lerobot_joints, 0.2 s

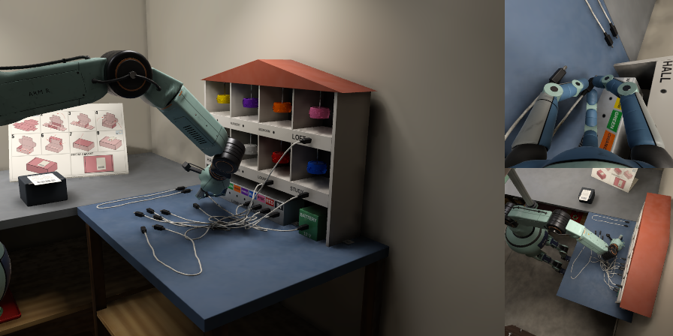R joints 1 65 63 -115 -57 115, 659 174 41, 16 76 -63, 90 15 40, 10, tips 0 -9 146, 13 8 147, -9 11 145. Torso joints 288. Base. Camera -17 -975 454, 58 78 -24, 80 -59 1
{"j1.pos": 1.4, "j2.pos": 64.7, "j3.pos": 62.8, "j4.pos": -114.8, "j5.pos": -57.1, "j6.pos": 115.4, "grip.pos": 7, "thumb_x.pos": 0.0, "thumb_y.pos": -9.2, "thumb_z.pos": 146.2, "index_x.pos": 13.3, "index_y.pos": 7.6, "index_z.pos": 147.0, "middle_x.pos": -8.9, "middle_y.pos": 11.2, "middle_z.pos": 144.6, "t1.pos": 288.4, "forward.pos": 0.0, "left.pos": 0.0, "turn_left.pos": 0.0}

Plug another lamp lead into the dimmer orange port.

{"j1.pos": 0.2, "j2.pos": 56.2, "j3.pos": 80.8, "j4.pos": -96.0, "j5.pos": -43.5, "j6.pos": 107.4, "grip.pos": 0, "thumb_x.pos": 0.0, "thumb_y.pos": 3.5, "thumb_z.pos": 139.4, "index_x.pos": 13.7, "index_y.pos": 7.4, "index_z.pos": 146.9, "middle_x.pos": 1.5, "middle_y.pos": -6.3, "middle_z.pos": 134.3, "t1.pos": 288.4, "forward.pos": 0.2, "left.pos": 0.0, "turn_left.pos": 0.0}
